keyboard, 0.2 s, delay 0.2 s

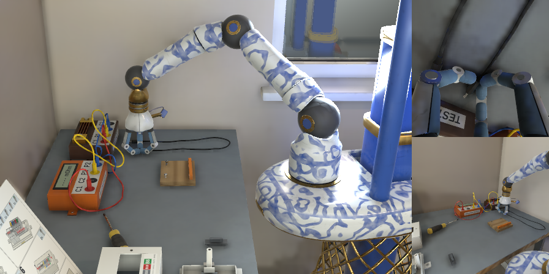R -199 835 1591, -1 100 0, 12 0 -99, 7, tips 0 -16 131, 6 5 130, -8 7 130. Base. Camera 833, 0 44 90, 100 -1 0

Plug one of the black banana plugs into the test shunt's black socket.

> r10 x7
